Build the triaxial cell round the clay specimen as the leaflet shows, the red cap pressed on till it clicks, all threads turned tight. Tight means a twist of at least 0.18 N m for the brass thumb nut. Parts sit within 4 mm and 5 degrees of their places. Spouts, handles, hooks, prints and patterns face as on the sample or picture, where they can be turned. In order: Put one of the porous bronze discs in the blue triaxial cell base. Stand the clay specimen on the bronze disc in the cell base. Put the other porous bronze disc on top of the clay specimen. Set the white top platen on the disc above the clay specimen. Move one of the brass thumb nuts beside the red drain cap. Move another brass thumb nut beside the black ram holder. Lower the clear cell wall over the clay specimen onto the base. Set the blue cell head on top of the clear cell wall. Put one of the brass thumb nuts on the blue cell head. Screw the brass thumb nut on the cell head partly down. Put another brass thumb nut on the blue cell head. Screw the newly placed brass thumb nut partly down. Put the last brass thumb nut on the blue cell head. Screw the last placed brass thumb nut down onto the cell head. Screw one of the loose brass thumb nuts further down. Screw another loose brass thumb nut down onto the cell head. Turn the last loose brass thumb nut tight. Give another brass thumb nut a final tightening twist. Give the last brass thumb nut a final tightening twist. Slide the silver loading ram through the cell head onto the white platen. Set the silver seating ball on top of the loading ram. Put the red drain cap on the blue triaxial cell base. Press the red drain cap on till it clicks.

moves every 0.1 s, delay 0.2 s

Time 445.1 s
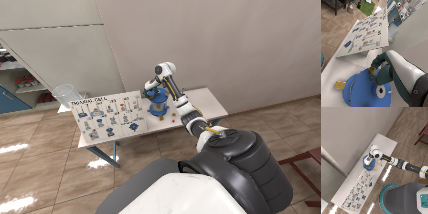C550 R485631382501600500400501507020t514529624i524565625m506564624r490540565l479539558e540612316 E465550

R497497498501559500500t504514496i499492498m500495499r500500497l501500498
R497497499501559500500t504512497i499495498m500497499r500500497l501501498
R497497499500559500500t503507498i499497499m500499499r500500499l500500499
R498497499500560500500t501502500i500499500m500499500r500500501l500500501
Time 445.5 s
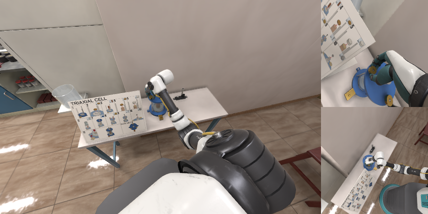C550 R484631382500600500435500576019t513530624i524565625m506563624r490540561l479539555e532623304 E465550

R497497499500548499500t500499500i500502500m500502500
R498497499501509499500t500497500i500504500m500504500l500500501
R498497500501468499500t501496500i500505500m500505500
R501498499501445500500i500503500m500503500
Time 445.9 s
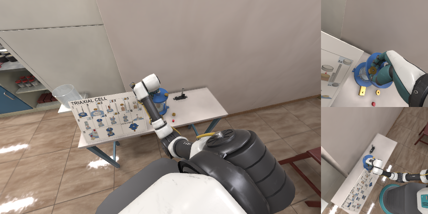C550 R485631382500600499503501600022t512528624i523565625m506564625r491540561l479540555e512624296 E465550

R501497499500442500500
R501498498500442500500
R499497499500442501500t501500500r500500501l500500501
R499498498500441501500t501499500m500501500r500500502l500500502
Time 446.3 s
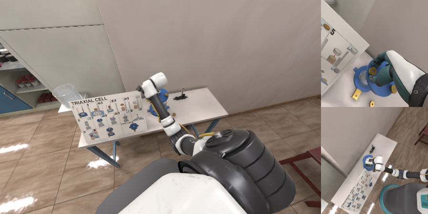C550 R484631382501600500452500588030t513524624i523569625m506568624r491540562l479540555e527624301 E465550

R499497499499439501500t502505500i500498500m500498501r500501504l500499504
R499498499499438501500i500496500m500497501
R499497499500440501500
R499497499500474501500t500502500i500501500m500499500
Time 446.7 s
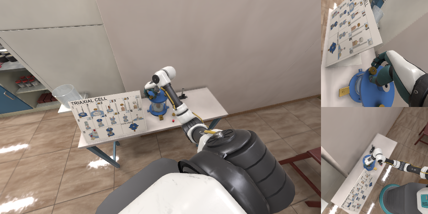C550 R484631382501600501404501528029t514525624i523569625m506568625r491540564l478539558e540616313 E465550

R499497499500519501500t501509497i500498499m500497498r500500499l501501499
R500498498500552500500t501518495i499494498m500493497r499500497l501500497
R500497497500562500500t502521493i499491498m500492497l501500497
R498497497500561501500t503522493i499490498m500492497r500500497l501500497
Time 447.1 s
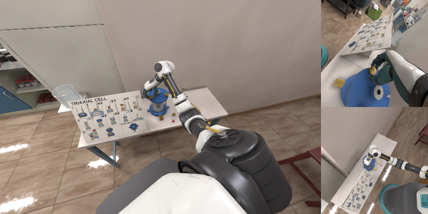C550 R485631382501600500400501492023t515528624i523567625m506565625r491541566l479539559e538610319 E465550

R497497498501559501500t504520493r500500497l501501497
R497497498501558500500m500491497
R497497498500559500500t504517495i499492498m500493498r500500497l500500498
R497497499500560500500t502509498i499496499m500497499r500500499
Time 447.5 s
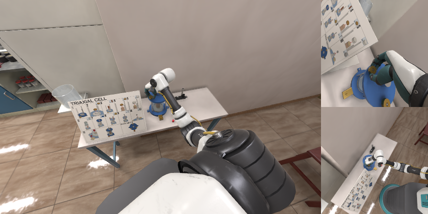C550 R484631382500600500424500565019t513530624i524565625m506563624r490540562l479539556e536621307 E465550

R497497499500561499500t500501500i500499500m500500499r500500501l500500501
R497497499500542499500t500499500i500502500m500502500
R497497499501499499500t501497500i500504500m500504500
R499498500501461500500i500504500m500503500
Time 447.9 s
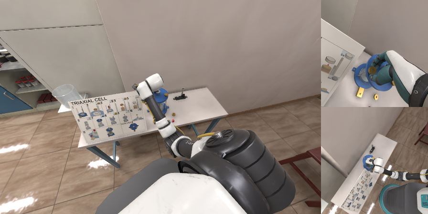C550 R485631382500600499491501600020t513529624i523565625m506563624r490540560l479539554e515624297 E465550

R501498500501443500500i500502500
R501498499500442500500t501499499
R500497499500442500500
R499498498500443500500
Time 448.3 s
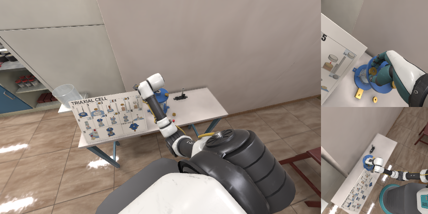C550 R485631382501600500466500594028t514525624i524569625m506567625r490540561l479540555e523625299 E465550

R499497498500440501500
R499498499499439501500t501503501i500496501m500497501r500500505l500499504
R499497499499437501500i500496500
R499497499499441501500t501503501i500496500
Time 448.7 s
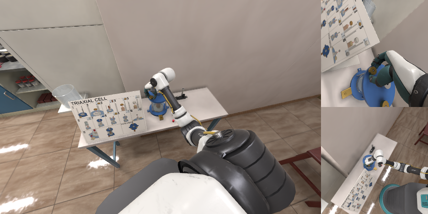C550 R484631382501600501410501544028t514525623i524569625m506567625r490540561l479540555e539618311 E465550

R498497499500460501500t501502499i500499499m500499499r500500501
R499497499500482501500t501509498i499496499m500497498r500500498l500501499
R500498498t501516495i499493498m500494497r500500497l501500497
R500497498500500500500t501519494i499492497m500493497l501501497
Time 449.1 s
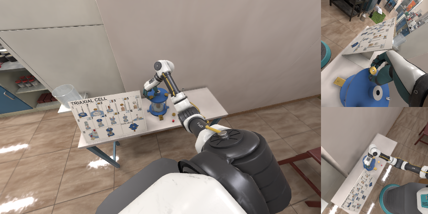C550 R484631382500600500404500472024t515526625i524565625m506565625r490540566l479539559e534607322 E465550

Rt501520493i499491497m500492497r500500497
Rt501520494i499490497m499491497r500500497l501500498
R499498499500513500500l500500498
R499498499500535500500r500500497l500500498
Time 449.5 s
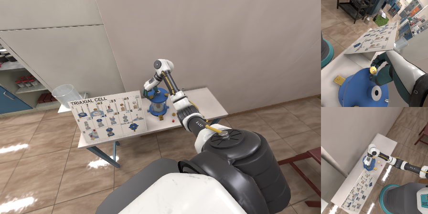C550 R484631382500600500405500469020t516528624i523564625m506563624r490540563l479540556e533607322 E465550

R500498498500554499500t501519495i499492498m500493498l500500498
R500498498500561500500t501516495i499493498m500495498r500501497l500501498
R499498499501561500500t501513496i499494498m500495498l500501498
R498498499501560500500t501510497i499496499m500496498
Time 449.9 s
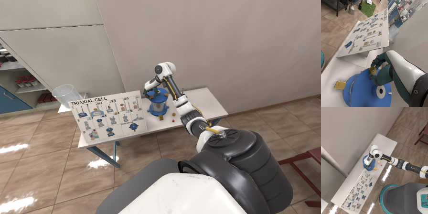C550 R484631382500600500400500506020t516528624i524563625m506563624r491540559l479540554e540612317 E465550

R498498499500558500500t501508498i499497499m500497499r499501498l500501499
R499498499500558500500t501510498l500501499
R499498499500558499500t501508498m500498499r500501499
R499498499500559498500t500503500i500499500m500499500r500500501
